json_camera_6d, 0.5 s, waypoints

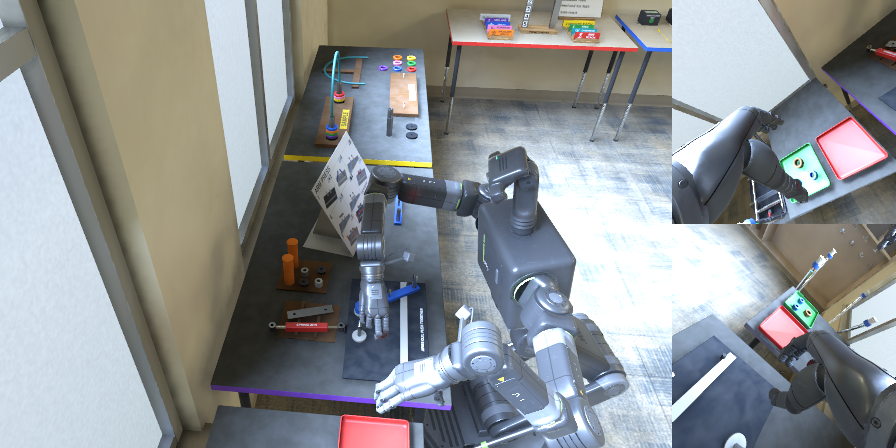R 115 276 1445, 0 78 63, 8 63 -77, 42, tips 15 19 124, 23 75 125, 6 75 125, -10 40 66, -21 40 59. L 148 347 1062, -1 77 63, 99 7 -8, 96, tips 15 12 123, 21 -106 124, 4 -106 125, -13 -107 122, -28 -104 102. Base. Camera 1313, 0 -77 -63
{"right": {"position": [0.115, 0.276, 1.445], "rotation": [0.997, -0.050, 0.062, 0.080, 0.627, -0.775], "gripper": 0.042, "thumb": [0.015, 0.019, 0.124], "index": [0.023, 0.075, 0.125], "middle": [0.006, 0.075, 0.125], "ring": [-0.010, 0.040, 0.066], "little": [-0.021, 0.040, 0.059]}, "left": {"position": [0.148, 0.347, 1.062], "rotation": [0.105, -0.630, 0.769, 0.994, 0.071, -0.078], "gripper": 0.096, "thumb": [0.015, 0.012, 0.123], "index": [0.021, -0.106, 0.124], "middle": [0.004, -0.106, 0.125], "ring": [-0.013, -0.107, 0.122], "little": [-0.028, -0.104, 0.102]}, "base": [0.000, 0.000, 0.000]}

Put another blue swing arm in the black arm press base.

{"right": {"position": [0.152, 0.162, 1.620], "rotation": [0.921, 0.245, -0.302, -0.389, 0.585, -0.712], "gripper": 0.042, "thumb": [0.015, 0.018, 0.124], "index": [0.024, 0.075, 0.125], "middle": [0.006, 0.075, 0.125], "ring": [-0.010, 0.040, 0.066], "little": [-0.021, 0.040, 0.059]}, "left": {"position": [0.149, 0.347, 1.062], "rotation": [0.105, -0.629, 0.770, 0.995, 0.070, -0.078], "gripper": 0.096, "thumb": [0.015, 0.012, 0.123], "index": [0.021, -0.106, 0.124], "middle": [0.004, -0.106, 0.125], "ring": [-0.013, -0.107, 0.122], "little": [-0.028, -0.104, 0.102]}, "base": [0.000, 0.000, 0.000]}
